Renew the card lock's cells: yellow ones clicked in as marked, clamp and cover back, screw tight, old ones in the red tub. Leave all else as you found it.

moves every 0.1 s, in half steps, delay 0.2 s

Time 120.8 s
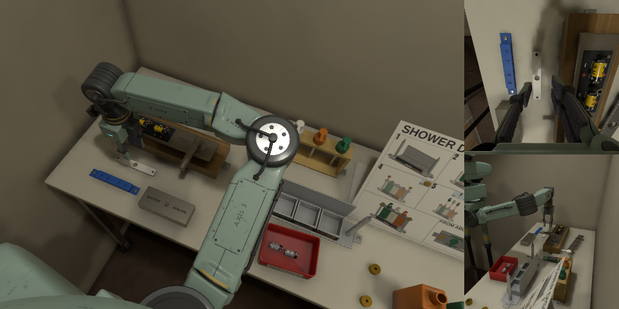C559 R440683359500600501538499592036e524619325

R500512500
R500508500
R500506500
hold
hold
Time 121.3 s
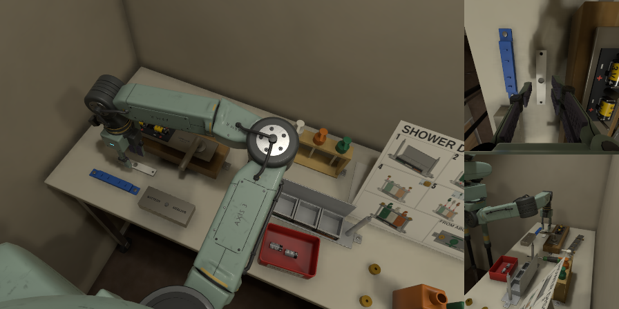C559 R440687358500600500538500592036e525620326

hold
R500520498
R500538498
R500544498e501528508
R500536500
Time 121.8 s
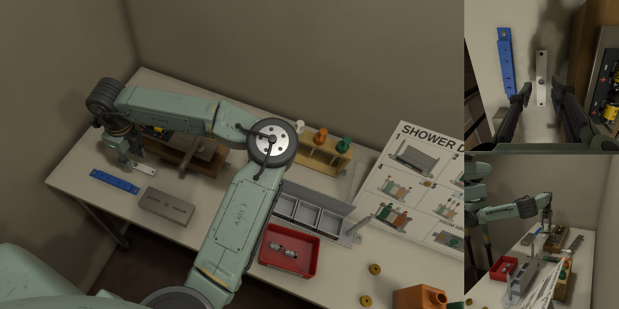C559 R440691358500600500538500592036e525622326

R500524500
hold
hold
hold
R500500500500500500464
hold
